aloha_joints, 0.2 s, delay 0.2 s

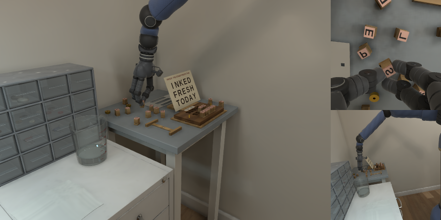R joints 43 118 -91 85 -37 21 37, 171 -1083 64, 13 -9 -99, 83 55 6, 1, tips 0 -12 175, 15 18 179, -15 4 173. Torso joints 677. Base. Camera 445 -89 409, -34 -87 -36, -93 37 -1
[0.755, 2.058, -1.593, 1.483, -0.646, 0.366, 0.638, 0.00, 0.000, -0.012, 0.175, 0.015, 0.018, 0.179, -0.015, 0.004, 0.173, 0.677, 0.000, 0.000, 0.000]

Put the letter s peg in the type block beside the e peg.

[0.611, 2.156, -1.524, 1.684, -0.677, 0.401, 0.349, 0.00, 0.000, -0.006, 0.173, 0.015, 0.004, 0.174, -0.015, 0.008, 0.175, 0.677, 0.000, 0.000, 0.000]
